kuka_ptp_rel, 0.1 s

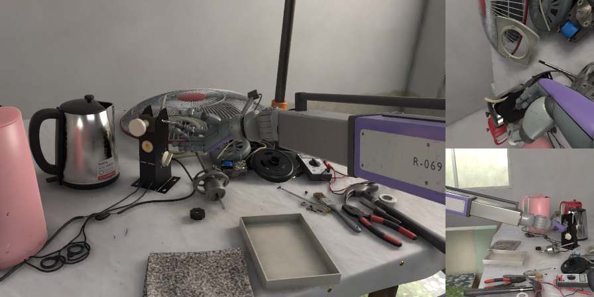R joints 7 75 230 81 -50 54, 892 74 189, 44 86 27, 56 -2 -83, 42, tips 15 18 122, 21 75 123, 4 75 123, -13 111 117, -28 102 98. Torso joints 603. Camera -46 466 560, 81 -44 -40, -46 -89 5

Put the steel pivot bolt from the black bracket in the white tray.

PTP_REL {A1 -0.59, A2 0.10, A3 -1.4, A4 -0.50, A5 2.06, A6 0.15}
GRIP(42.5)
